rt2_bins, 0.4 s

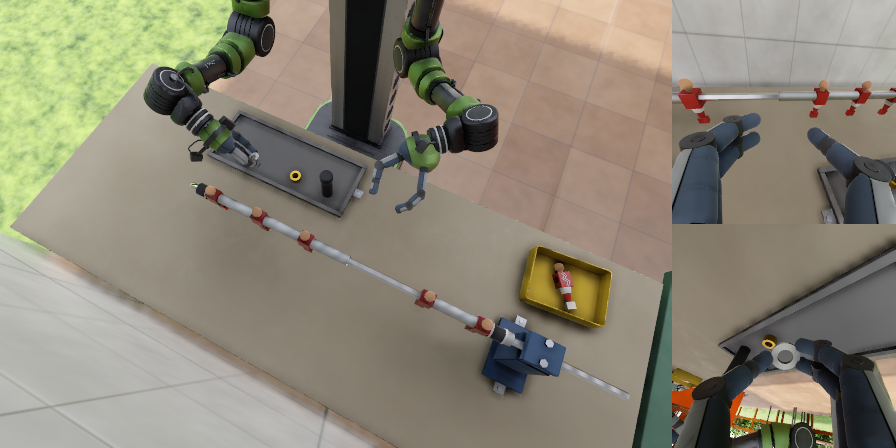R 514 -43 102, -24 42 -88, -52 -82 -25, 23, tips 0 -20 145, 12 20 146, -12 19 146. L 498 312 179, 92 -19 -34, -20 -98 0, 51, tips 0 35 145, 12 -34 147, -12 -34 147. Base. Camera 838 361 889, -31 -16 -94, -45 89 -1

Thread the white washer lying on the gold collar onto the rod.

0 158 75 146 188 190 80 238 128 128 128 128 128 128 128 128 128 128 128 128 128 128 128 150 128 128 128 128 128 128 128 128 128 128 128 128
